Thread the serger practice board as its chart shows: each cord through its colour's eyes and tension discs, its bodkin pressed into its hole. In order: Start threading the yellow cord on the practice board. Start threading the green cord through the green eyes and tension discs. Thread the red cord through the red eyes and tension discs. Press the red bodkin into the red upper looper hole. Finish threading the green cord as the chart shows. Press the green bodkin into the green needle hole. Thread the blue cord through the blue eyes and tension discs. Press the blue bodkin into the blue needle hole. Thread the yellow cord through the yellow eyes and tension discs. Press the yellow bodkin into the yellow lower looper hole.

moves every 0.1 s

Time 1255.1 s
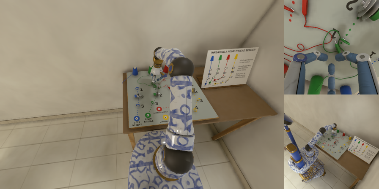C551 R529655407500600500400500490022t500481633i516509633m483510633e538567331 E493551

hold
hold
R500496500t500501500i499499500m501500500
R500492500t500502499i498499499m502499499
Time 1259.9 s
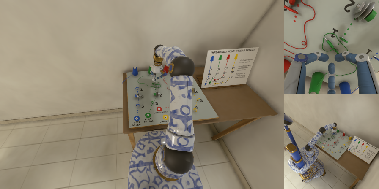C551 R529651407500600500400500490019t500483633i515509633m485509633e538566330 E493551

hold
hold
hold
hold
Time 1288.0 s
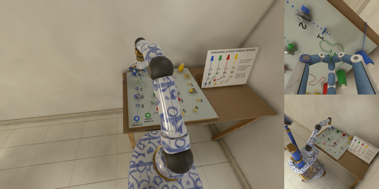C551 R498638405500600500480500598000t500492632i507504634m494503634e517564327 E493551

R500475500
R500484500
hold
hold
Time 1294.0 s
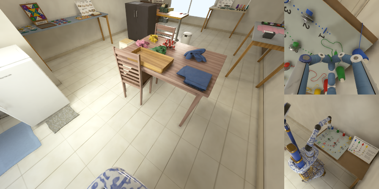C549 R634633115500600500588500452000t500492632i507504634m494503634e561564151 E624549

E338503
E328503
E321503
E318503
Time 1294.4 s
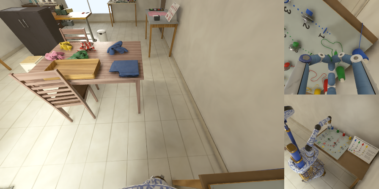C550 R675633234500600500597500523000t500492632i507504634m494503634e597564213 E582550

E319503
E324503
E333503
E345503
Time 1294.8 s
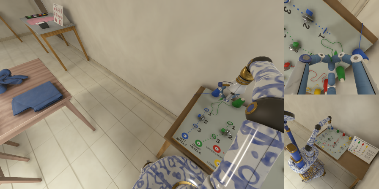C550 R620633357500600500553500585000t500492632i507504634m494503634e580564287 E537551

E360502
E378502
E398502
E421501
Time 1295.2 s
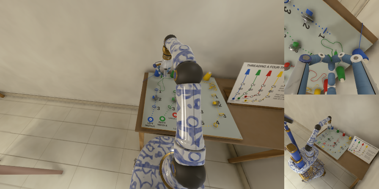C551 R532633402500600500499500600000t500492632i507504634m494503634e536563321 E505551

E445501
hold
hold
hold
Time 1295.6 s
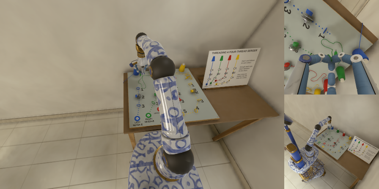C551 R499633405500600500481500598000t500492632i507504634m494503634e518563326 E494551

hold
hold
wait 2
R501492499
R502483498
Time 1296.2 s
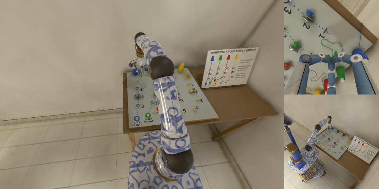C551 R499631405500600500480500598000t500492632i507504634m494503634e518563326 E494551

R503478494
R505476491
R507475487
R508477485
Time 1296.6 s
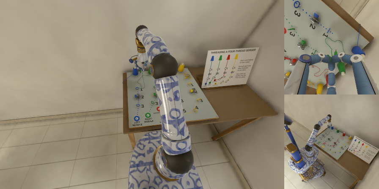C551 R501621401500600500480500598000t500492632i507504634m494503634e519558322 E494551

R507481485
R506486487
R504493492
hold
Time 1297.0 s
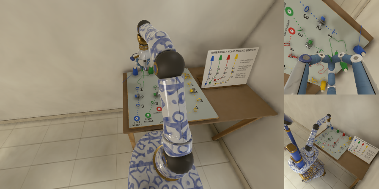C551 R503615396500600500480500598000t500492632i507504634m494503634e521553317 E494551

hold
hold
hold
hold
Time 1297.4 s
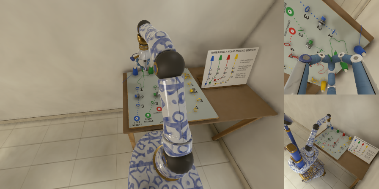C551 R503615396500600500480500598000t500492632i507504634m494503634e521553317 E494551

hold
B498500500
B491500500
B481500500
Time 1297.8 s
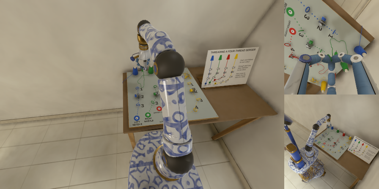C551 R503616396500600500480500598000t500492632i507504634m494503634e521553316 E494551

B471500501
B463500501
B455500501
B447500501
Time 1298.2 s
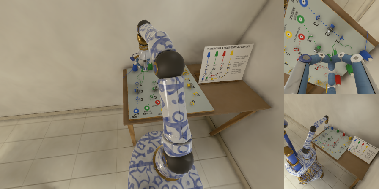C551 R503615396500600500480500598000t500492632i507504634m494503634e521553316 E494551

B441500501
B436500501
R500499500 B434500501
B433500501
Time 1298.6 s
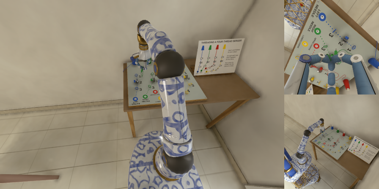C551 R503615396500600500480500598000t500492632i507504634m494503634e521553317 E494551

B433500501
B434500501
B437500501
B441500501
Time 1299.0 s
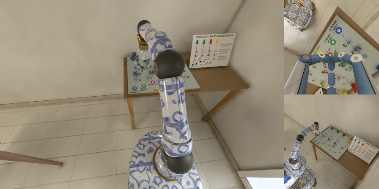C551 R503615396500600500480500598000t500492632i507504634m494503634e521553317 E494551

B448500501
B455500500
Ri493496495 B463500500
B472500501
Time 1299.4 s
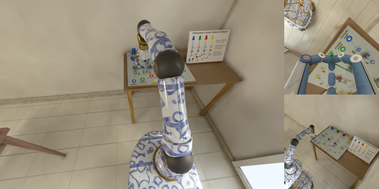C551 R503615396500600500480500598000t500492632i506504634m494504634e521553317 E494551

B483500501
B493500500
hold
hold
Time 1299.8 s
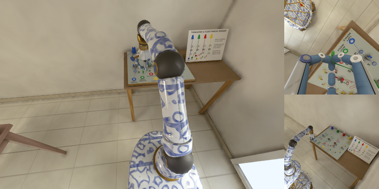C551 R503615396500600500480500598000t500492632i506504634m494504634e521553317 E494551

hold
hold
hold
hold
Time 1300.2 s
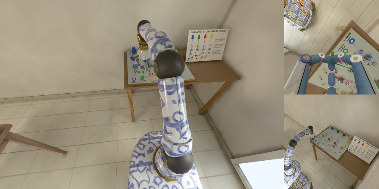C551 R503615396500600500480500598000t500492632i506504634m494504634e521553317 E494551

hold
hold
hold
hold
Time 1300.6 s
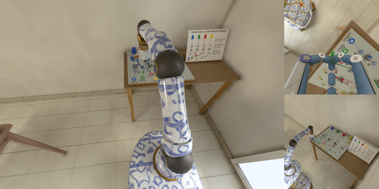C551 R503615396500600500480500598000t500492632i506504634m494504634e521553317 E494551

hold
R500509498501500500500
R500519496502500500500
R500526495504500501500
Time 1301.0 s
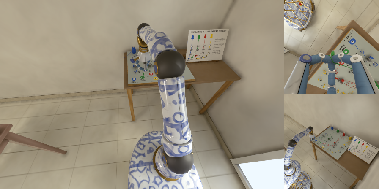C551 R503619395500600501480499598000t500492632i506504634m494504634e521552315 E494551

R499529495505500501500
R499531495507500501500
R498532495508500501500
R498531496509500501500
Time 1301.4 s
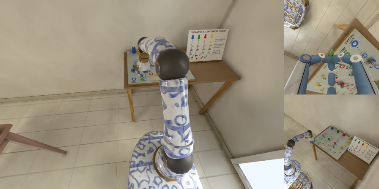C551 R502633393499599511480489597000t500492632i506503634m494504634e521548311 E494551

R498531497510500501500
R498532498510500502500
R498532498510500502500
R497532499511500501500
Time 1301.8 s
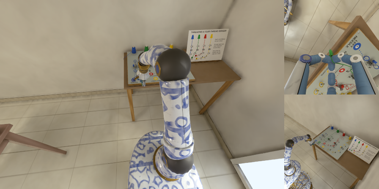C551 R502648393497597525481475595000t500492632i506503634m494503634e521547309 E494551

R497532499511500501500
R497532500510500502500
R497532502509500502500
R497532503508500501500
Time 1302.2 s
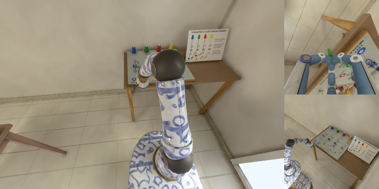C551 R500662393495592539481461590000t500492632i506503634m494503634e518549311 E494551

R497531504507500501500
R498527505506500501500
R499521505
R500511504
